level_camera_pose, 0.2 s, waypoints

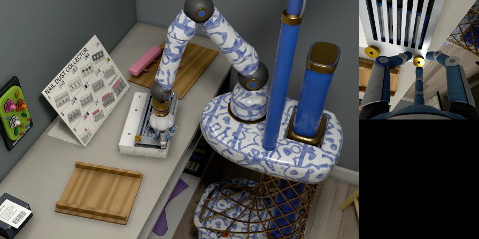R -83 1367 1254, -2 100 0, 90 1 -43, 35, tips 0 -26 146, 22 12 146, -22 13 146. Base. Camera 1462, -1 71 71, 100 1 0
R479842564498600500590501457035t500500500i500500500m500500500 B500500500

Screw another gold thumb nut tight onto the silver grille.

R479842564498600500595501468029t500505500i495498500m504498500
